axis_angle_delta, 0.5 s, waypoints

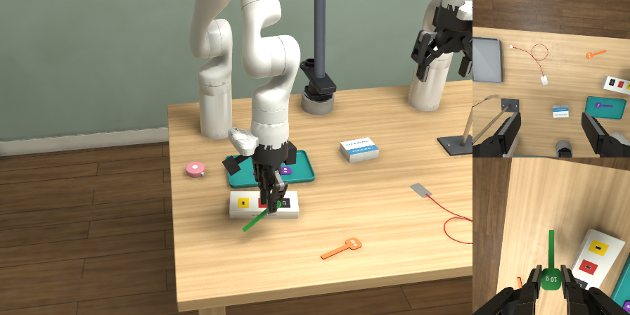R 496 -294 108, 12 -2 -99, -98 -14 -12, 29. L 452 79 335, 0 0 -100, 0 -100 0, 85. Camera 1242 -513 799, -78 16 -60, 21 98 -1

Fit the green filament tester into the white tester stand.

right position: -4.1 2.0 2.7; rotation: 0.96 0.06 -0.27 35.2; gripper: 0.0
left position: 0.0 0.0 0.0; rotation: 0.98 0.21 0.07 0.1
